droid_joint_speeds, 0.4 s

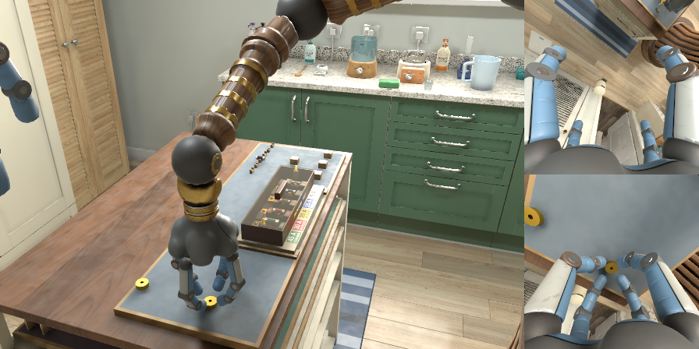R joints 0 73 -114 86 73 -66 -86, 520 175 51, -1 0 -100, -100 0 1, 35, tips 0 -28 179, 28 0 179, 0 27 178, -28 0 179. L joints -19 101 81 112 -104 -94 -5, 522 554 510, 0 0 -100, 0 -100 0, 195, tips 0 110 179, 110 0 179, 0 -110 179, -110 0 179. Torso joints 566. Base. Camera 92 719 664, 44 -77 -46, -87 -48 -2

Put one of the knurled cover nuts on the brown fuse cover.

[-0.01, -0.04, -0.01, -0.05, -0.03, 0.03, -0.02, 0.82, 0.000, 0.000, 0.000, 0.000, 0.000, 0.000, 0.000, 0.000, 0.000, 0.000, 0.000, 0.000, 0.00, 0.00, 0.00, 0.00, 0.00, 0.00, 0.00, 0.00, 0.000, 0.000, 0.000, 0.000, 0.000, 0.000, 0.000, 0.000, 0.000, 0.000, 0.000, 0.000, 0.000, 0.000, 0.000, 0.000]
